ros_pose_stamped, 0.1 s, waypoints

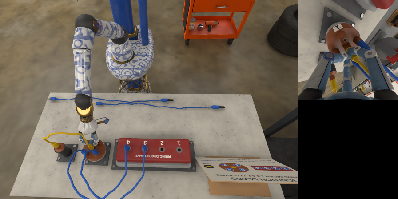R 689 -98 142, 50 -4 -87, 86 -7 50, 0, tips 0 2 139, 11 0 142, -10 1 143. Base. Camera 960 234 1014, -52 -4 -85, -2 100 -3
pose: {position: {x: 0.6893, y: -0.0985, z: 0.1424}, orientation: {x: 0.710, y: 0.656, z: 0.176, w: 0.189}}
gripper: {position: 0.0000}
thumb: {thumb_x: 0.0000, thumb_y: 0.0022, thumb_z: 0.1390}
index: {index_x: 0.0107, index_y: 0.0004, index_z: 0.1420}
middle: {middle_x: -0.0105, middle_y: 0.0008, middle_z: 0.1425}
base: {forward: 0.0000, left: 0.0000, turn_left: 0.000}

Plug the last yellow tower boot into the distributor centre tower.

pose: {position: {x: 0.6918, y: -0.0987, z: 0.1437}, orientation: {x: 0.709, y: 0.657, z: 0.173, w: 0.190}}
gripper: {position: 0.0096}
thumb: {thumb_x: 0.0000, thumb_y: -0.0122, thumb_z: 0.1470}
index: {index_x: 0.0110, index_y: 0.0060, index_z: 0.1467}
middle: {middle_x: -0.0107, middle_y: 0.0064, middle_z: 0.1467}
base: {forward: 0.0001, left: -0.0003, turn_left: 0.000}
